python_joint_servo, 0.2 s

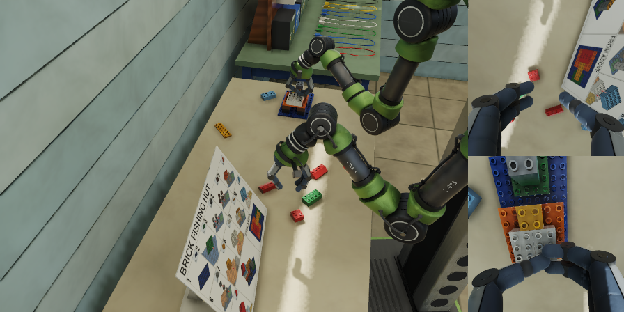R joints 57 2 118 24 -89 147, 347 -547 824, -1 2 -100, -96 29 2, 0, tips 0 -4 127, 12 4 129, -12 4 129. L joints -29 8 129 -19 -102 -160, 456 49 919, -1 0 -100, 100 1 -1, 35, tips 0 27 145, 12 -25 147, -12 -25 147. Torso joints 540. Base. Camera 575 803 1724, 3 -74 -67, -100 -1 -4
right.servo_j([0.994, 0.043, 2.058, 0.427, -1.552, 2.557])
right.gripper.move(0.000)
right.move_thumb(0.000, -0.004, 0.127)
right.move_index(0.012, 0.004, 0.129)
right.move_middle(-0.012, 0.004, 0.129)
left.servo_j([-0.513, 0.145, 2.258, -0.333, -1.772, -2.793])
left.gripper.move(0.035)
left.move_thumb(0.000, 0.027, 0.145)
left.move_index(0.012, -0.025, 0.147)
left.move_middle(-0.012, -0.025, 0.147)
torso.move(0.540)
base.move(0.000, 0.000, 0.000)

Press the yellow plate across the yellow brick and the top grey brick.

right.servo_j([0.986, 0.060, 2.080, 0.423, -1.584, 2.579])
right.move_thumb(0.000, -0.010, 0.128)
right.move_index(0.012, 0.009, 0.130)
right.move_middle(-0.012, 0.009, 0.130)
left.move_index(0.012, -0.026, 0.147)
